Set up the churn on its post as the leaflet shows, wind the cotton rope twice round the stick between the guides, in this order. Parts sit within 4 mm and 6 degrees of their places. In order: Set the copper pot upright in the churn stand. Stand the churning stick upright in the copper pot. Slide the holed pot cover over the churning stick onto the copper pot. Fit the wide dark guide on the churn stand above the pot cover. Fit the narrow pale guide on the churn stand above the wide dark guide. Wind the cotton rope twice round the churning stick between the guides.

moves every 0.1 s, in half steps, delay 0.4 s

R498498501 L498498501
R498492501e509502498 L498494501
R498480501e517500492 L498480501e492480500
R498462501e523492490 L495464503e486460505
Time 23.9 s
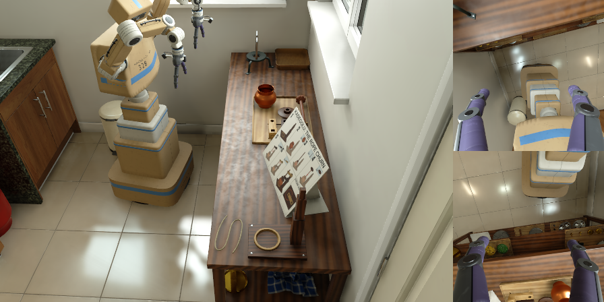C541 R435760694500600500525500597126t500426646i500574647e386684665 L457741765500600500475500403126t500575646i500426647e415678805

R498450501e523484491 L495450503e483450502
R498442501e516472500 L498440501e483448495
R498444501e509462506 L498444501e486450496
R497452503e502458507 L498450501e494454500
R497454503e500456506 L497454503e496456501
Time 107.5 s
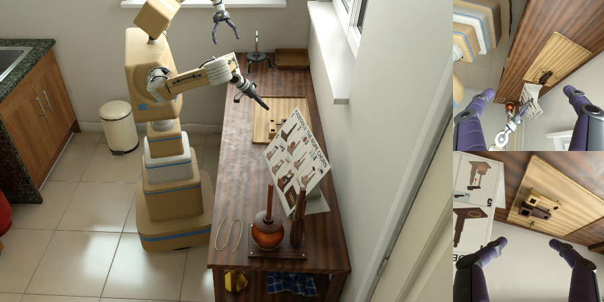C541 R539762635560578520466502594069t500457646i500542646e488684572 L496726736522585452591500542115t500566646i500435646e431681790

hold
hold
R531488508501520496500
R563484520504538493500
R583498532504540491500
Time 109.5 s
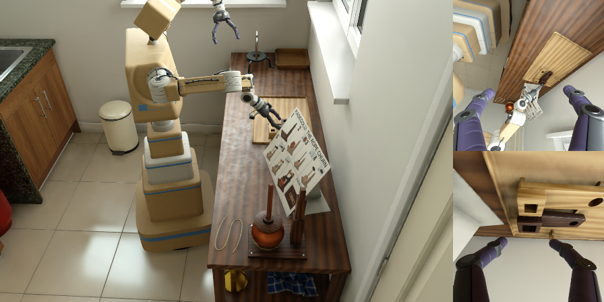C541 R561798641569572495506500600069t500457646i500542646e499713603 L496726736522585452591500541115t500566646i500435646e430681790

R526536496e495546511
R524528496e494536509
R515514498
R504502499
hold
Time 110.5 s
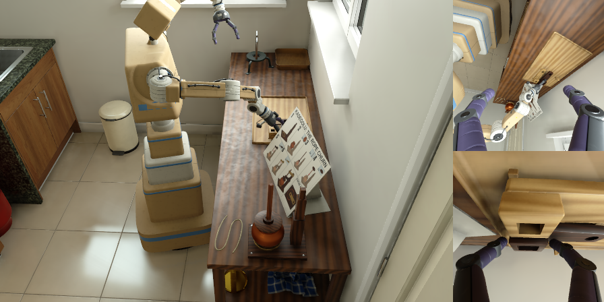C541 R571811641570571496507499600069t500457646i500542646e498726606 L496726736522585452591500541115t500566646i500435646e430681790

Rt500505500i500495500
Rt500505500i500495500
Rt500501500i500495500
Rt500506499i500492499
Rt500516496i500476494
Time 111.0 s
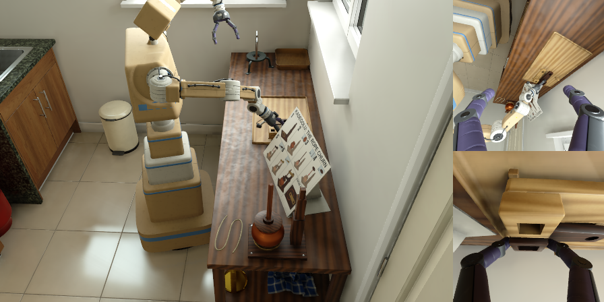C541 R571811641570571496507499600053t500465646i500535647e498726606 L496726736522585452591500541115t500566646i500435646e430681790

Rt500527491i500463486
Rt500528490i500461484
Rt500529490i500460483
hold
Ri500459483
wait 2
R499468498
R497438495
R497412495500496500500
R496400491500494500500
R497392489500490500500e503424466
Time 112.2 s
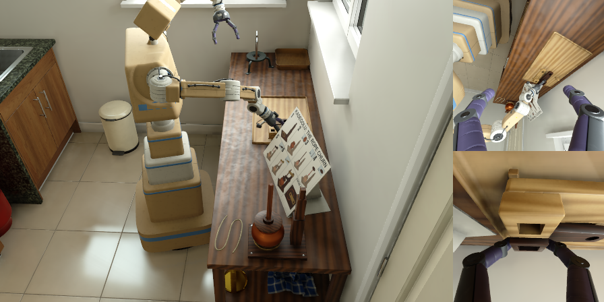C541 R571811641570571496507499600046t500469646i500532646e498726606 L496726736522585452591500541115t500566646i500435646e430681790

R497388489500488500500
R497388489500488500500
R497386489500488500500
R497384487500488500500
R497386487500488500500e479434470
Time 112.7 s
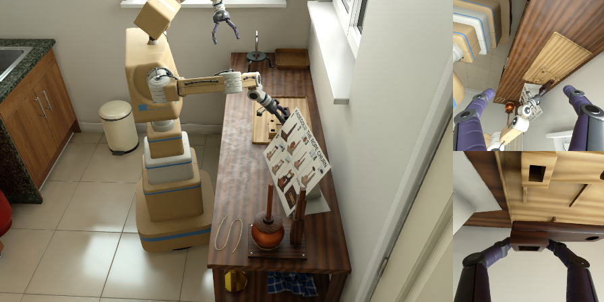C541 R570788640570571500501499600046t500469646i500532646e499712598 L496726736522585452591500541115t500566646i500435646e430681790

R497386487500486500500
R495388486499486502500
R494386482499486502500
R493390471500484500500
R490400452500480500500
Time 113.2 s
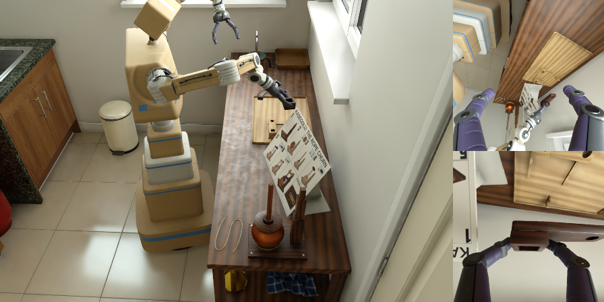C541 R570760637570571507490499600046t500469646i500532646e496694588 L496726736522585452591500541115t500566646i500435646e431681790

R486412434500476500500e461470428
R481432414500474500500e456484414
R479450399500472500500e454502407
R478474393500472500500e456520408
R479486389500472500500
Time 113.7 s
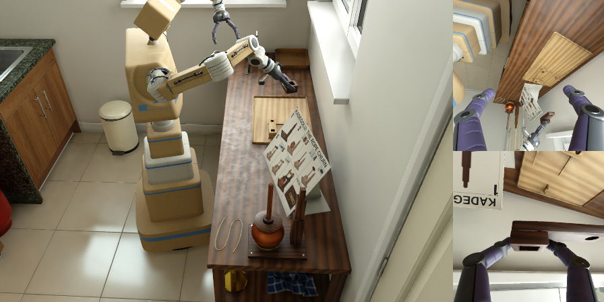C541 R568734630568571517475500597046t500469646i500532646e488682577 L496726736522585452591500541115t500566646i500435646e431681790

R477496389500470500500
R477500389499468502500
R478502395499462502500
R480506402499456502500
R485508424500450500500
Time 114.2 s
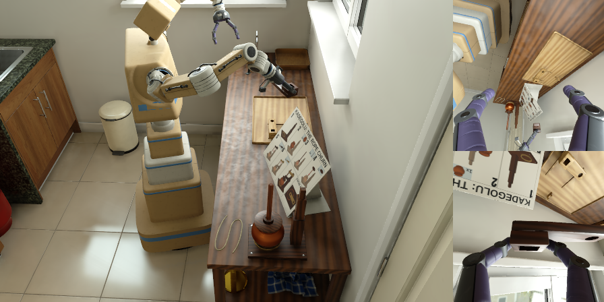C541 R564725605562571533452500588046t500469646i500532646e476682553 L496726735522585452591500541115t500566646i500435646e431681790

R492508450500452500500
R495504478498468499500
hold
R495496503
hold
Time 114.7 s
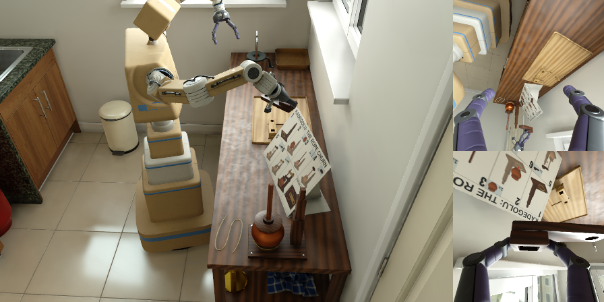C541 R559727581545571554423499564046t500469646i500532646e470688544 L496726735522585452591500541115t500566646i500435646e431681790

hold
hold
hold
hold
R497496505
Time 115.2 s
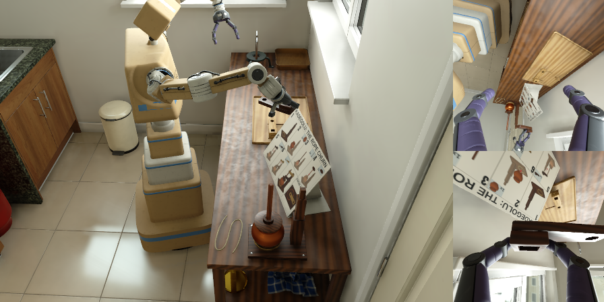C541 R559728579539572557418500557046t500469646i500532646e474686548 L496726735522585452591500541115t500566646i500435646e431681790

hold
hold
R495498503
hold
hold
B498498501
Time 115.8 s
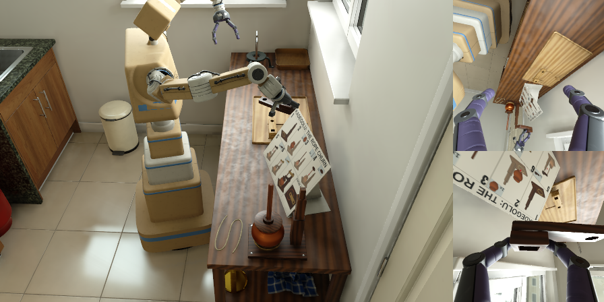C541 R559728580540572557418500557046t500469646i500532646e474686548 L496726735522585452591500541115t500566646i500435646e431681790

B496494503
B494489505
B491485507
B488481509
B486477511
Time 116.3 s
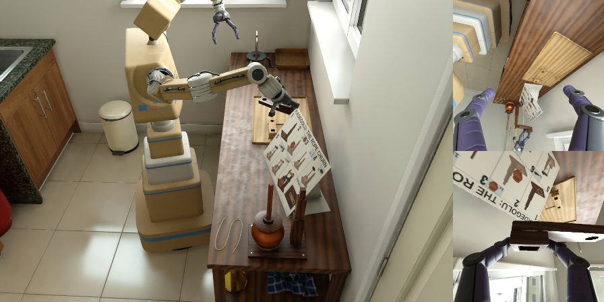C541 R559728580539572557418500557046t500469646i500532646e474686548 L496726735522585452591500541115t500566646i500435646e430681790

B484473513
B482470514
B479466515
B477461517
R496496499 B475458519
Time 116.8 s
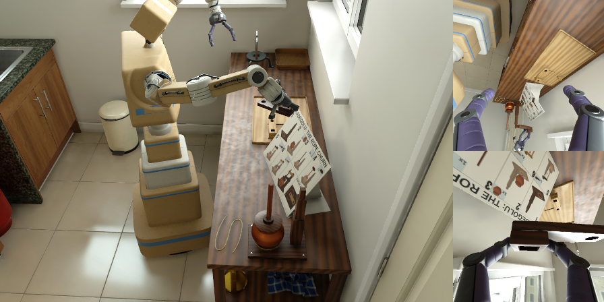C541 R558728575538572558416500555046t500469646i500532646e473686541 L491726729524585452590500544115t500566646i500435646e423681781

B474456520
B472453522
B471449523
B470448523
B468446525
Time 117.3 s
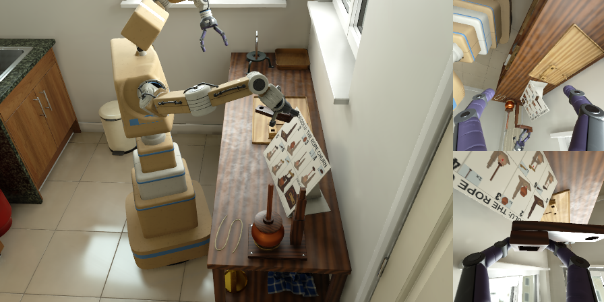C541 R555728564535572560413500550046t500469646i500532646e473686525 L480726713526585454587500549115t500566646i500435646e410681762

B467444526
B467443526
B465441527
B465440528
B465440527
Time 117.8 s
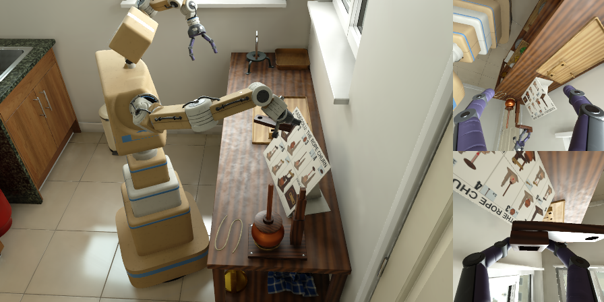C541 R554728549529572563409500542046t500469646i500532646e475686503 L466726691530585456583500556115t500566646i500435646e392681734

B465440527
B464439528
B465440527
B466441527
B466441527
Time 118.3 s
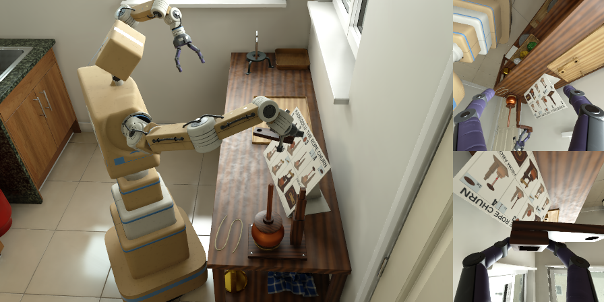C541 R553728530523572565406500534046t500469646i500532646e479686477 L453726664534585459577500564115t500566646i500435646e375681699

B467444526
B467444525
B469446524
B471450523
B472452522
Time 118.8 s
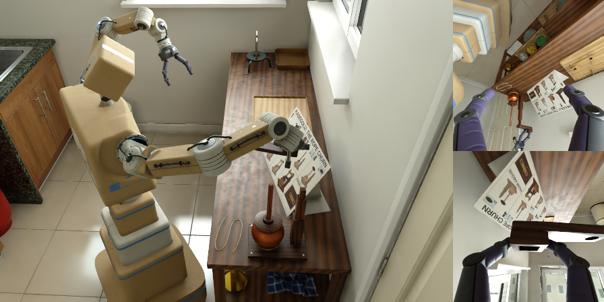C541 R554728511517572567403500524046t500469646i500532646e486686452 L441726634538585463571500571115t500566646i500435646e361681663

B473454521
B474456520
B477461518
B479464516
B480467515
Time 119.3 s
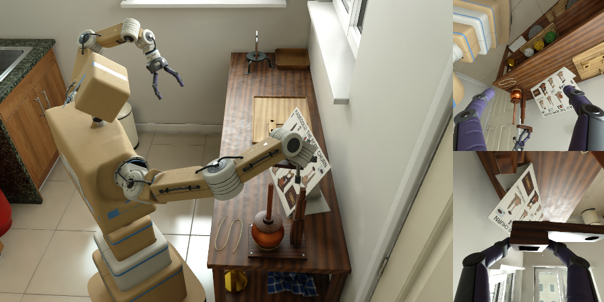C541 R557728495511572569401500516046t500469646i500532646e494686430 L434726608541585466564500576115t500566646i500435646e351681629

B483472513
B485475512
B487479510
B489483508
B493488506
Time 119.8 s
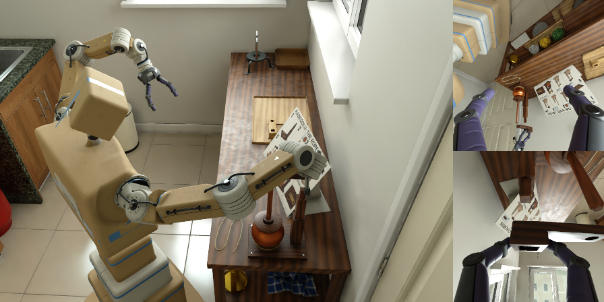C541 R560728483507572569400500510046t500469646i500532646e501686414 L430726588543585469559500580115t500566646i500435646e346681604

B495491504
hold
hold
hold
hold
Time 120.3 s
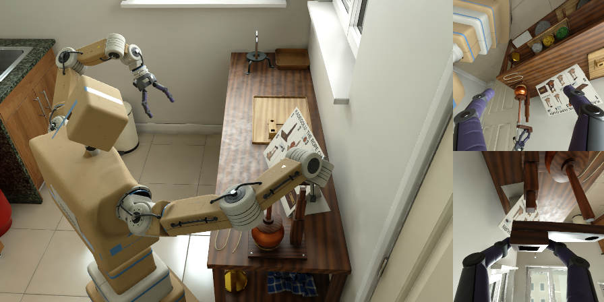C541 R562728477504572569400500506046t500469646i500532646e505686406 L428726577544585470557500582115t500566646i500435646e344681591

hold
R494504492
R491512487501502502500
R490510489
hold
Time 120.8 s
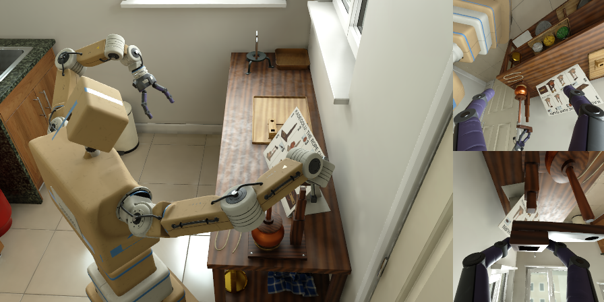C541 R562728477504572569400500506046t500469646i500532646e506686405 L428726577544585470556500583115t500566646i500435646e343681589

hold
hold
hold
Rt500528491i500459482
R497496497
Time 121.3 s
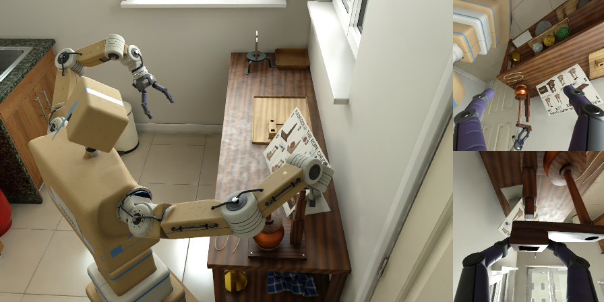C541 R561730475504572570400499507046t500469646i500532646e506688402 L428726577544585470556500583115t500566646i500435646e343681589

hold
hold
hold
hold
R498500499
R498512499
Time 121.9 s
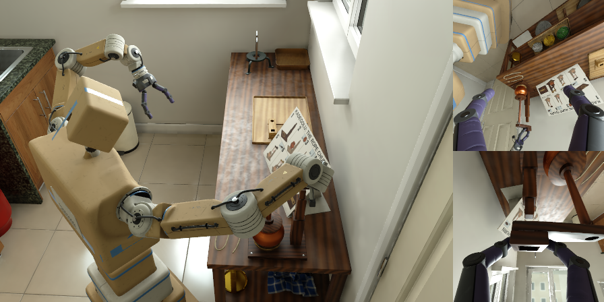C541 R561730474504572570400499507046t500469646i500532646e506688402 L428726577544585470556500583115t500566646i500435646e343681589

R496524499
R496532499
R496538499
R496538501
R496540501
R496536501
R496534501
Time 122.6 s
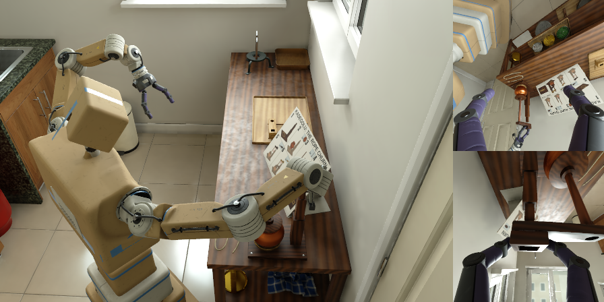C541 R561735475504572570400499507046t500469646i500532646e506691401 L428726577544585470556500583115t500566646i500435646e343681589

R496528499
R496526499
R496526499
R496528499
R496540499
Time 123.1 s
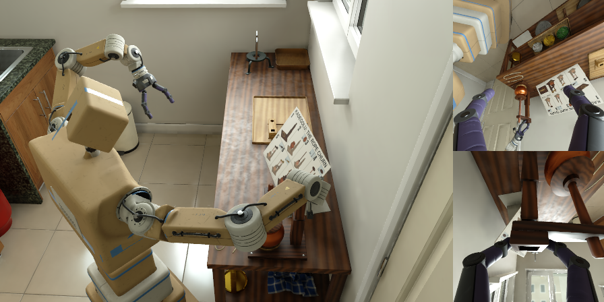C541 R561745475504572570400499507046t500469646i500532646e507696398 L428726577544585470556500583115t500566646i500435646e343681589

R496552499
R498558499
R496560499
R496558499
R497554497
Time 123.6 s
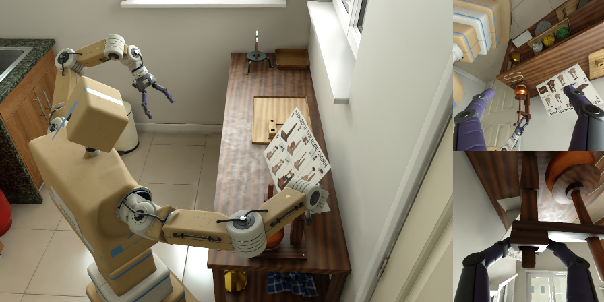C541 R561754475504572570400499507046t500469646i500532646e508701397 L428726577544585470556500583115t500566646i500435646e343681589

R497542497
R496530499
R496514499
hold
hold
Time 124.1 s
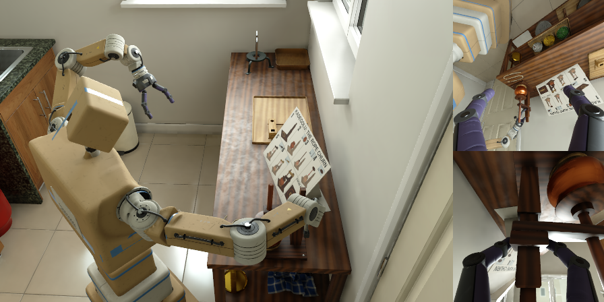C541 R561770475504572570400499507046t500469646i500532646e509708396 L428726577544585470556500583115t500566646i500435646e343681589

hold
Rt500514497i500477494
Rt500499500i500499500
Rt500498500i500502500
Rt500496500i500504500
Rt500491500i500509500
Rt500491500i500510500
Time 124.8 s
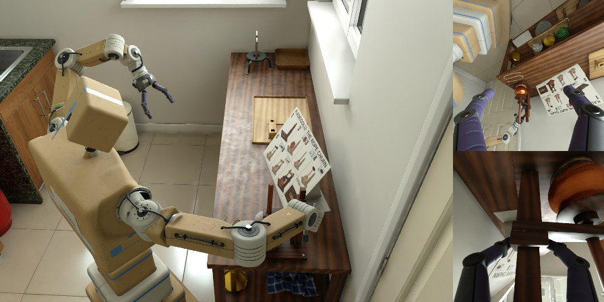C541 R561774475504571570400499507047t500468646i500532646e509710396 L428726577544585470556500583115t500566646i500435646e344681589

Rt500494500i500511500
Rt500498500i500509500
Ri500508500
hold
R495492486t500498500i500506500
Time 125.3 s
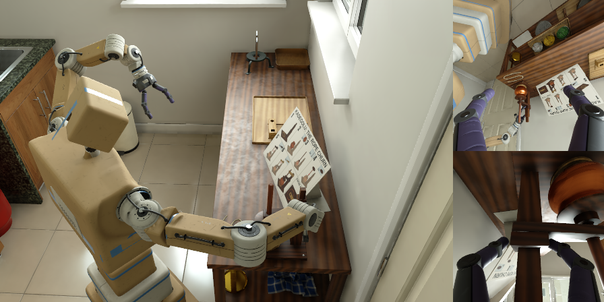C541 R561774475504571570400499507064t500458646i500539646e509710396 L428726577544585470556500583115t500566646i500435646e344681589

R496478462i500505501
R494462445t500505500i500496501
R492448444500502500500t500505500i500489500
R492432461500506500500t500505500i500489500
R492410483498510499500t500504500i500496500e488468484
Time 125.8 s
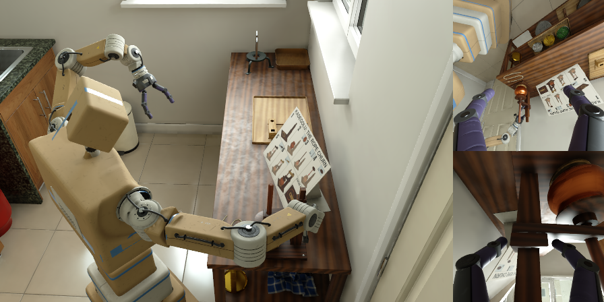C541 R561774473504572570400498507075t500456646i500548646e509710396 L428726577544585470556500583115t500566646i500435646e344681589

R491396502498512499500t500514498i500484498e491460496
R489388510498514499500t500504499i500493499
R485392519499516502500t500497500i500501500
R477396531499520502500t500493501
R468412552500524500500
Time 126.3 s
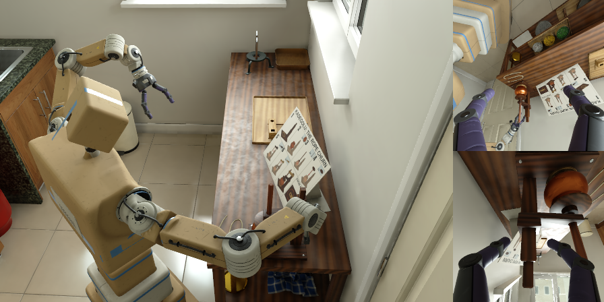C541 R560758463508571569401499512059t500463646i500539647e504706387 L428726577544585470556500583115t500566646i500435646e343681589

R457434571498526499500
R450464582498528499500
R443484591500530500500e508466541
R445500585500536500500
R452510574500546500500
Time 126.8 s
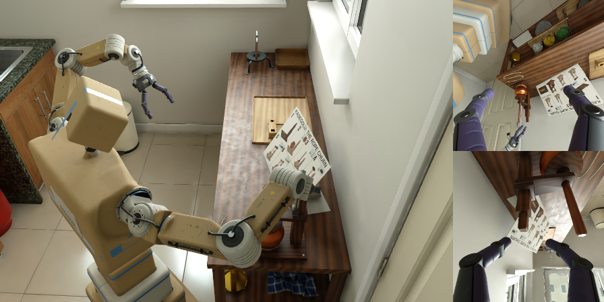C541 R555734471520572567405499530057t500463646i500537646e503697387 L428726577544585470556500583115t500566646i500435646e344681589

R464512553501542498500
R481506524
hold
hold
hold
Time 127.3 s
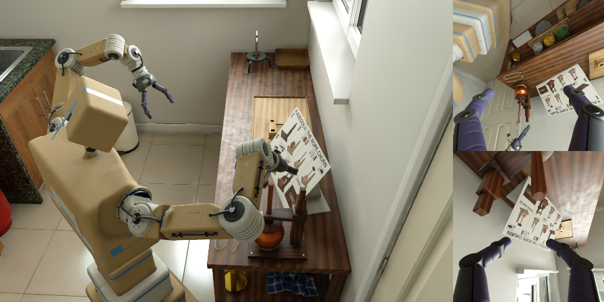C541 R543733492541573556419500559058t500463646i500537646e505689399 L428726577544585470556500583115t500566646i500435646e344681589

hold
hold
R501496498
hold
hold
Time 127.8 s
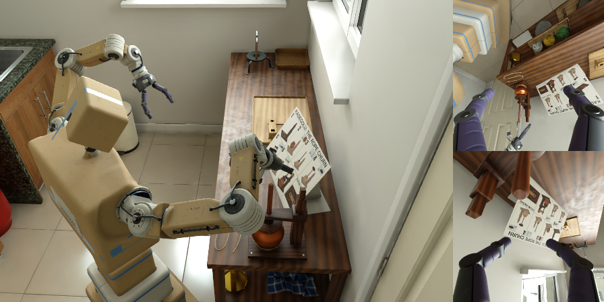C541 R542733493544572554422500563058t500463646i500537646e505687403 L428726577544585470556500583115t500566646i500435646e343681589

hold
R496498499 B500501500
B502504498
B505510496
B508516493
B510521491
